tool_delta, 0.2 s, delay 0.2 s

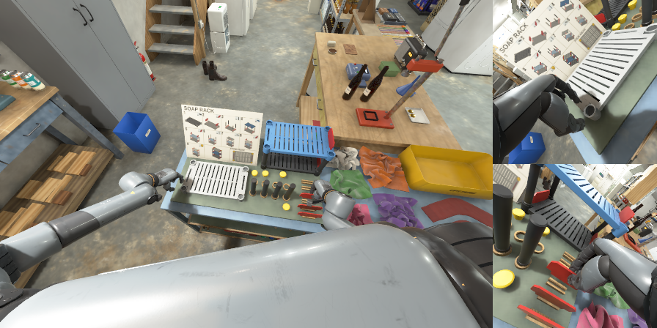R 311 741 282, 0 100 0, 14 0 99, 0, tips 17 38 123, 24 53 124, 6 53 124, -13 41 59. L -340 749 336, -1 100 0, -48 0 -88, 19, tips 16 -22 123, 26 -71 125, 6 -44 75, -13 -40 66. Base. Head -10 59. Camera 856, 0 86 52, 100 0 0

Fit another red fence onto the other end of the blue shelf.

R522526444500501483500t502517494i499489495m500493496r500501498 L500500500500500500501t500500500i500499500m500500500r500500500 E501500
